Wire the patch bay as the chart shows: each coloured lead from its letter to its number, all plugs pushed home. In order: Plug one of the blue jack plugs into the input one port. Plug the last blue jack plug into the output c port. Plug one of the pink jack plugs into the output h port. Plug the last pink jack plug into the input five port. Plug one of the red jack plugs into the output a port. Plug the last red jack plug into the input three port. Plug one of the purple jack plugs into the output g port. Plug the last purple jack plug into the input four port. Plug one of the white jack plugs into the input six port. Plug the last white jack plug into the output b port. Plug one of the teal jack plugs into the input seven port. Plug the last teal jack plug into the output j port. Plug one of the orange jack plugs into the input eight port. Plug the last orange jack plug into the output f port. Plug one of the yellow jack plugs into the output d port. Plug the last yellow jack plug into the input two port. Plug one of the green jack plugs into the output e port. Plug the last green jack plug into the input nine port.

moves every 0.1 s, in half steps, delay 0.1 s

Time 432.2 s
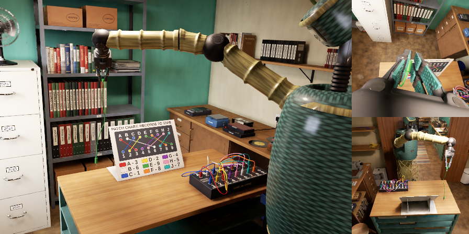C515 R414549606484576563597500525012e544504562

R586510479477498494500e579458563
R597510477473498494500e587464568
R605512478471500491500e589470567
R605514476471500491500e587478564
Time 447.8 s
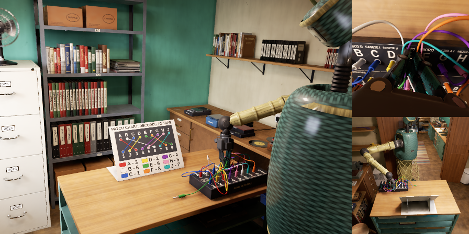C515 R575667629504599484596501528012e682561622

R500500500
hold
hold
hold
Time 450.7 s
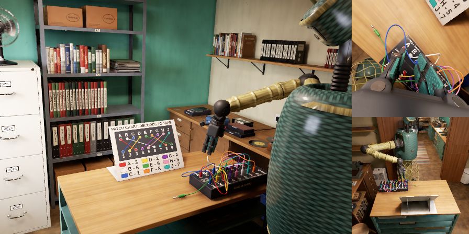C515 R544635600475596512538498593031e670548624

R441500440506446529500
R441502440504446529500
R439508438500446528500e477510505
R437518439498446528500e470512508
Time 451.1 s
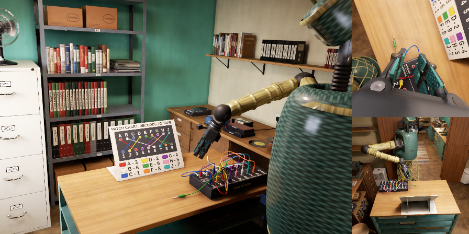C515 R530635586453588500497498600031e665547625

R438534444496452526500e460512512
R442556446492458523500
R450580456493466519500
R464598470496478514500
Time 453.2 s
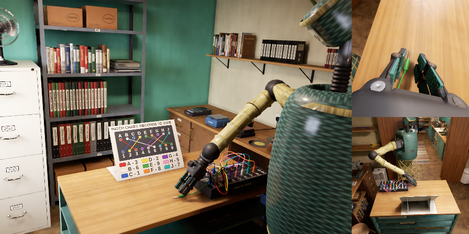C515 R514677572441577475460499592031e633559630

R495504493498502500500
R493506491
R497508493500502500500
R501510496
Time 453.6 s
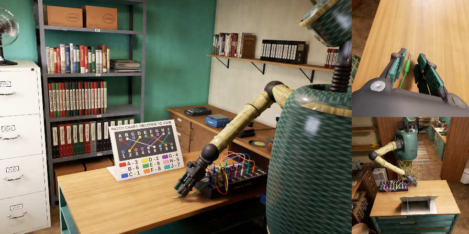C515 R513678570441577476461499592030e633562630

R500510500
R500510500
R500510498
R500510498
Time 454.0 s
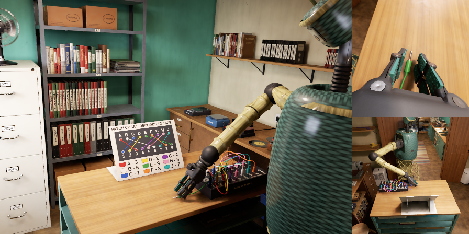C515 R513680570441577476461499592031e633564630

R500512500
R500500500
hold
hold
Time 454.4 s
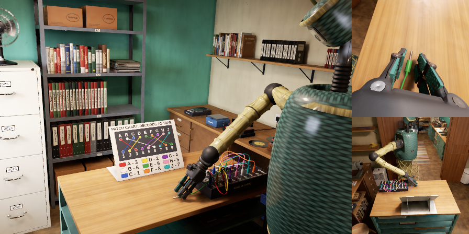C515 R513681570441577476461499592031e632564630

hold
hold
hold
R500500500500500500469
hold
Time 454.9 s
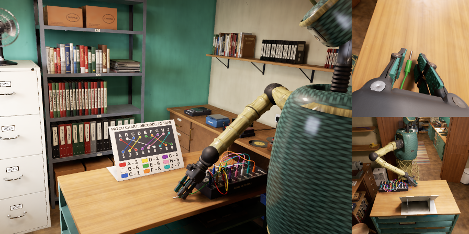C515 R513681570441577476461499592030e632564630

hold
hold
hold
hold
R498488498
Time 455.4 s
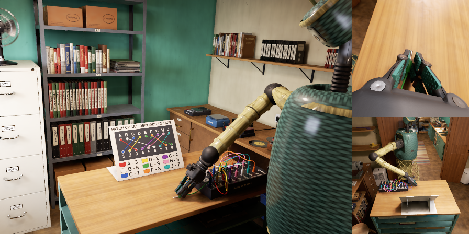C515 R514681570441577476461499592012e632564630

R500474500498500500500
R500454500498502498500
R500434500501502496500e507442495
R503414505503504494500e517428493
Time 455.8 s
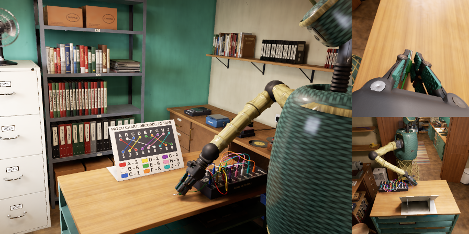C515 R514673570441577476462500593012e634555629

R505402509504508490500e520416489
R508396515504514485500e517412482
R513396520506522477500e517410480
R520404529507530471500
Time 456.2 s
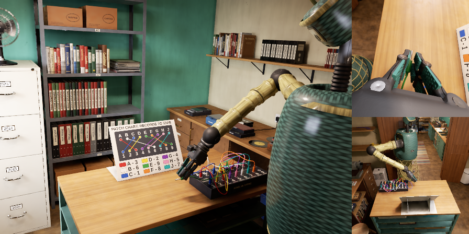C515 R515652574446582483470501596012e639538626

R524416538507538467500
R530432543505544466500
R533448548501548466500e497444479
R537460550499552467500e499458484
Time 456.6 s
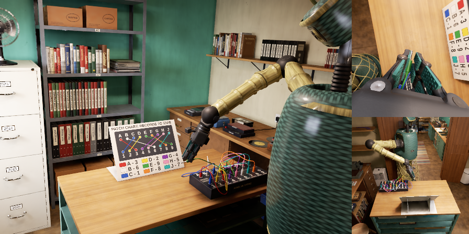C515 R521635582464593499500501600012e641523621

R541470551496554471500e504468486
R545476550495556477500e514478490
R547482548495558481500e521486493
R551486547495558483500e529494496
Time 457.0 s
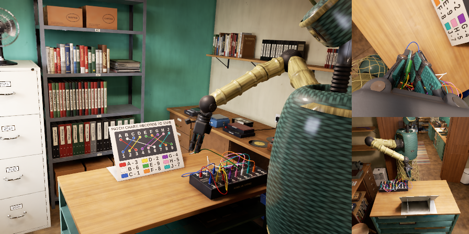C515 R531628594483598506541501591012e646518619

R554490545494558487500e537504498
R554492545494560489500e545506497
R556494543493560491500e549510498
R559496540495560493500e555518498
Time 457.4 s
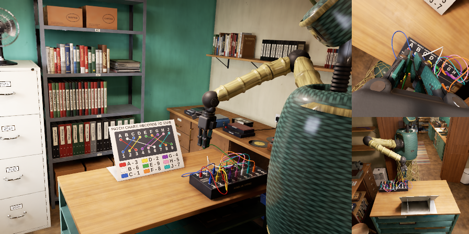C515 R542626604494600505576501565012e656520619

R559498538495560493500e564534502
R561500536495560495500e571548501
R561500534495560495500e575552500
R564500532494560497500e576550494
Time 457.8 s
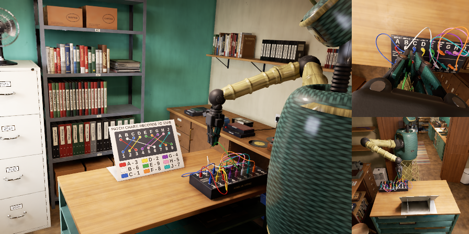C515 R556626612499600502597501525012e672530619

R562500530494560497500e578560492
R561500526494558497500
R559502523496554497500
R553502521496548499500
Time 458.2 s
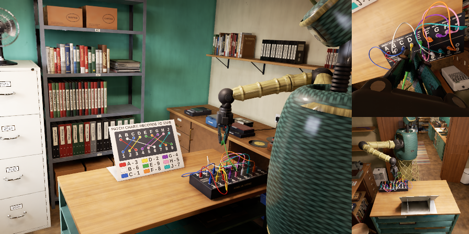C515 R570626619499600497598501480012e691548617

R542502515496538499500
R535502510496532499500
R531502509498532500500e529624482
R539504510496538499500e535602473
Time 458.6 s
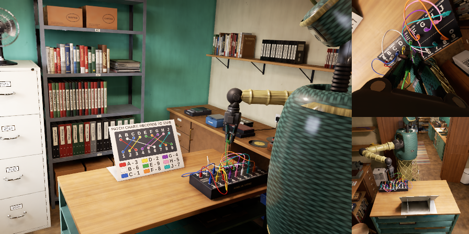C515 R579626622496600494589501453012e701578613

R555502513494548501500e545606458
R565502512493554505500e549620445
R567502514493558507500e542620438
R567506512493558509500e537620431
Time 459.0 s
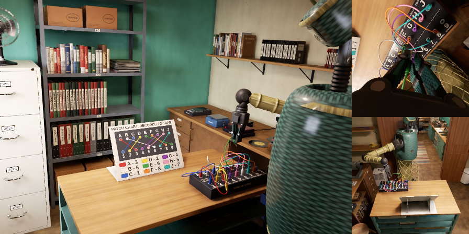C515 R591626625489599492566501424012e711604602

R565506510492556511500e534614424
R566506506491556517500
R564508504493552521500e549578408
R562512502494550525500e568544399
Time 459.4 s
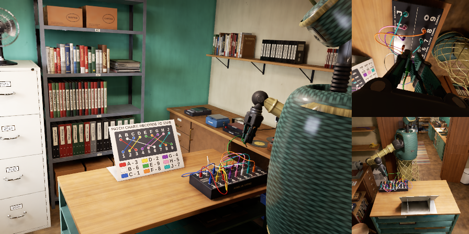C515 R606628628474596492528500404012e720627583

R563512500495548534500e581528383
R561516497498542540500e582526365
R557524495501538545500e576526350
R549530496503532545500e569520347
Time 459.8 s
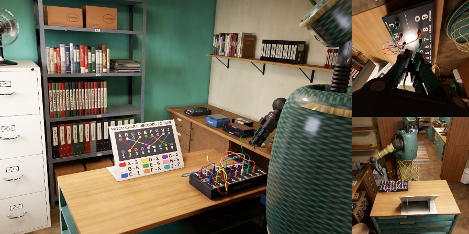C515 R620631628448585503494500400012e738632555

R539538496506524541500e554514359
R531546497507518535500e539506383
R519550497506510525500e529496418
R510544498504506515500e520488452
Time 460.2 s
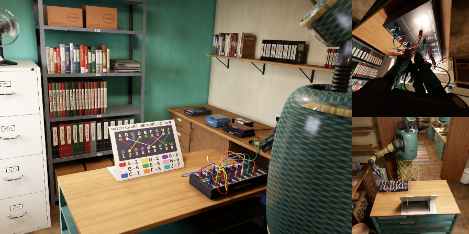C515 R629640628428567516478500402012e748633530

R502532498e516482478
R500518498e511480494
R498508498e506490501
Re502498500
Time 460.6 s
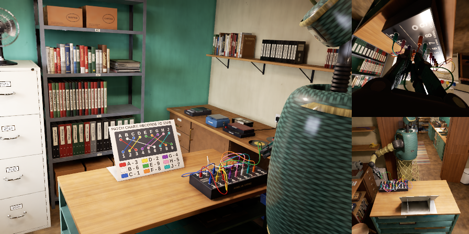C515 R630646627425564518476500403012e750630527

R500500500
hold
R500500500
R499504504e507486505
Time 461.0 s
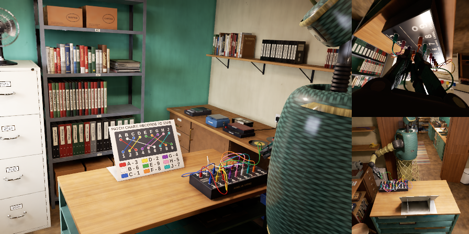C515 R630646627425564518476500403012e750630528

R499512508e515470510
R500522514e516460517
R501530518e517454521
R501536518e517452523
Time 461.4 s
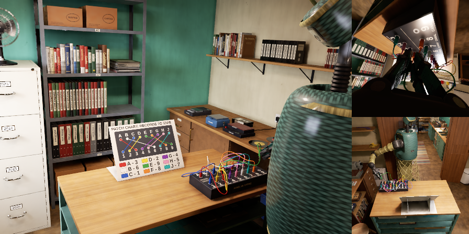C515 R630650630425564518477500403012e753621532

R502540514e515454521
R501540508e513454520
R502536498e512454516
R508524485e516450502
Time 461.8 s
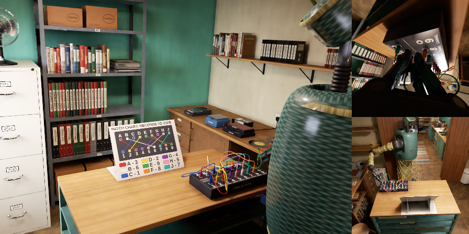C515 R630659633425564518477500403012e756611536

R514514478500502500500e517450495
R511504481e513460496
R504498488e509474497
R501498494e504488499
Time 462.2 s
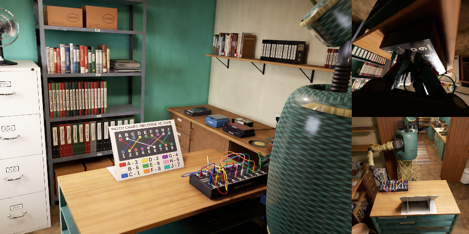C515 R632662629425564518476500403012e759602535

Re500498500
hold
hold
hold
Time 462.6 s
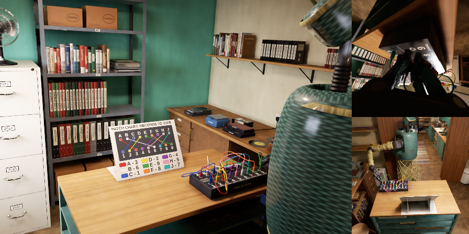C515 R632662629425564518476500403012e759602535

R498500500
R498502500
R498504498
R498504498
R498504500
